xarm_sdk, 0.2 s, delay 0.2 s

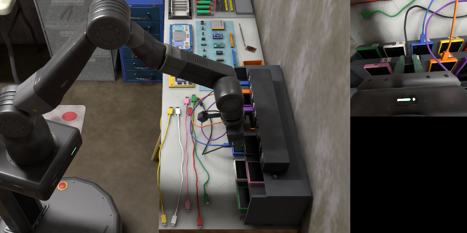R 698 182 125, 22 7 -97, -31 95 0, 22. Camera 757 -610 1158, -21 62 -76, 95 32 0
arm.set_servo_cartesian([698.4, 181.9, 125.3, -180.0, 13.2, -161.7])
arm.set_gripper_position(172)

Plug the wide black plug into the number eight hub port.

arm.set_servo_cartesian([681.9, 177.8, 170.7, -179.0, 11.2, -152.9])
